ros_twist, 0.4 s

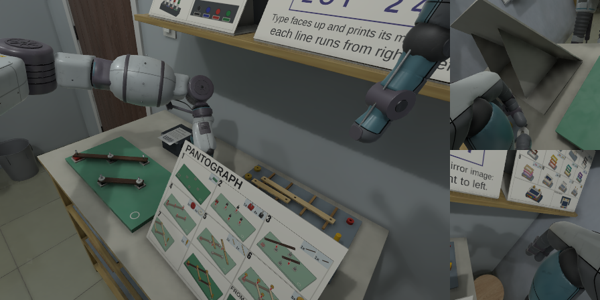R 590 -99 522, 0 -1 -100, 87 -50 0, 119, tips 21 -14 152, 30 130 154, 6 130 155. L 643 406 87, 0 -2 -100, 25 97 -2, 4, tips 24 -39 134, 27 -73 136, 9 -55 82. Base. Camera 334 -136 609, 48 66 -58, 83 -56 6

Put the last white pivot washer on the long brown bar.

right_twist: {linear: {x: 0.000, y: 0.000, z: 0.000}, angular: {x: 0.00, y: 0.00, z: 0.00}}
right_gripper: {position: 0.119}
right_thumb: {thumb_x: 0.000, thumb_y: 0.000, thumb_z: 0.000}
right_index: {index_x: 0.000, index_y: 0.000, index_z: 0.000}
right_middle: {middle_x: 0.000, middle_y: 0.000, middle_z: 0.000}
left_twist: {linear: {x: -0.137, y: 0.236, z: 0.001}, angular: {x: 0.01, y: 0.00, z: 0.15}}
left_gripper: {position: 0.000}
left_thumb: {thumb_x: 0.000, thumb_y: 0.000, thumb_z: 0.000}
left_index: {index_x: 0.000, index_y: 0.000, index_z: 0.000}
left_middle: {middle_x: 0.000, middle_y: 0.000, middle_z: 0.000}
cmd_vel: {linear: {x: 0.000, y: 0.000}, angular: {z: 0.000}}
